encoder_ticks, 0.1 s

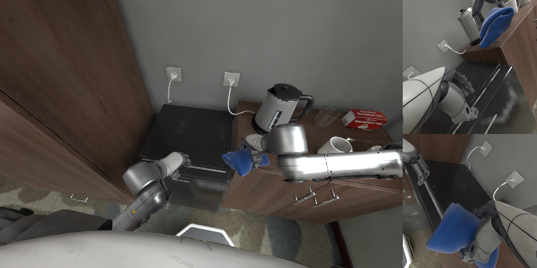R joints 59 59 -87 143 32 -72 77, 447 -121 876, -15 -8 -99, 87 47 -17, 52, tips 12 11 133, 25 79 135, 7 78 136, -11 80 132. L joints -14 25 -38 142 -3 -70 19, 388 139 804, 15 -7 -99, -89 42 -17, 36, tips 14 -25 134, 25 -77 135, 6 -77 136, -11 -77 131. Torso joints 723. Base. Head 10 52. Camera 129 10 1415, 60 11 -79, 17 -99 0
2722,2721,1056,3672,2416,1227,2921,52,12,11,133,25,79,135,7,78,136,-11,80,132,1890,2331,1613,3661,2013,1250,2262,36,14,-25,134,25,-77,135,6,-77,136,-11,-77,131,723,0,0,2048,2159,2640

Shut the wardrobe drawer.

2723,2720,1056,3673,2417,1226,2922,37,13,32,131,24,67,133,7,68,133,-12,76,131,1890,2332,1614,3661,2014,1252,2262,36,14,-25,134,25,-77,136,6,-77,136,-11,-77,132,723,-19,35,2048,2159,2640
